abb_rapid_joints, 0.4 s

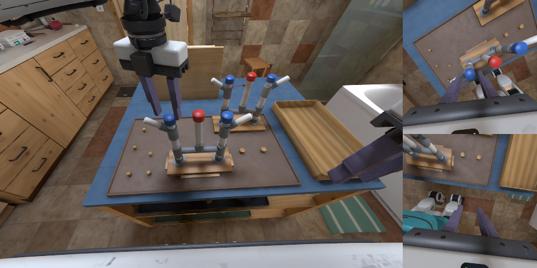R joints 122 78 -82 139 -54 109 -113, 242 -288 304, 0 0 -100, 2 -100 0, 45. L joints 112 25 -90 95 -69 97 -128, 434 81 301, 0 0 -100, -33 -95 0, 50. Torso joints 350. Base. Head -2 50. Camera 147 -3 545, 64 -2 -77, -3 -100 0
T_ROB_R: MoveAbsJ [121.6,77.7,-81.7,138.8,-54.5,109.4,-113.4], vmax, fine, tool0;
T_ROB_R: g_MoveTo 44.8;
T_ROB_L: MoveAbsJ [112.2,25.4,-90.4,94.8,-69.2,97.1,-128.3], vmax, fine, tool0;
T_ROB_L: g_MoveTo 49.9;
Set_torso [350.3];
Set_base [0.0,0.0,0.0];
Set_head [-1.9,49.9];

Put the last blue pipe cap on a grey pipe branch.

T_ROB_R: MoveAbsJ [121.8,77.6,-81.6,138.6,-54.3,109.5,-113.3], vmax, fine, tool0;
T_ROB_L: MoveAbsJ [118.8,33.4,-87.4,105.5,-61.6,100.5,-123.6], vmax, fine, tool0;
Set_torso [349.1];
